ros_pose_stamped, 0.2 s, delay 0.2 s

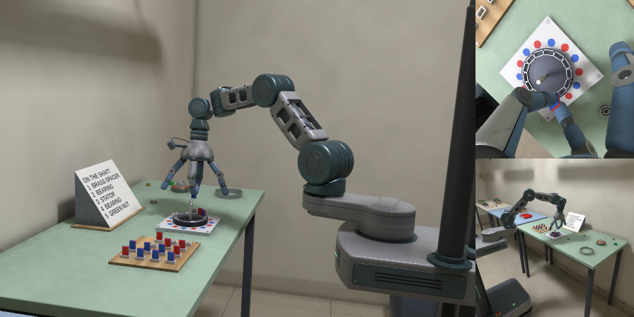R 636 -196 109, -1 20 -98, 3 -98 -20, 2, tips 0 -10 158, 103 0 153, 0 10 158, -102 0 153. Base. Camera 186 1176 456, 22 -96 -16, -97 -23 5
pose: {position: {x: 0.6363, y: -0.1962, z: 0.1094}, orientation: {x: -0.995, y: -0.017, z: 0.002, w: 0.100}}
gripper: {position: 0.0015}
thumb: {thumb_x: 0.0000, thumb_y: -0.0102, thumb_z: 0.1575}
index: {index_x: 0.1028, index_y: 0.0000, index_z: 0.1532}
middle: {middle_x: 0.0000, middle_y: 0.0104, middle_z: 0.1579}
ring: {ring_x: -0.1017, ring_y: 0.0000, ring_z: 0.1531}
base: {forward: 0.0000, left: 0.0000, turn_left: 0.000}

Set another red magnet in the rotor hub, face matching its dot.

pose: {position: {x: 0.6353, y: -0.2097, z: 0.0674}, orientation: {x: -0.994, y: -0.017, z: 0.001, w: 0.106}}
gripper: {position: 0.0003}
thumb: {thumb_x: 0.0000, thumb_y: -0.0045, thumb_z: 0.1548}
index: {index_x: 0.1025, index_y: 0.0000, index_z: 0.1533}
middle: {middle_x: 0.0000, middle_y: 0.0014, middle_z: 0.1531}
ring: {ring_x: -0.1018, ring_y: 0.0000, ring_z: 0.1530}
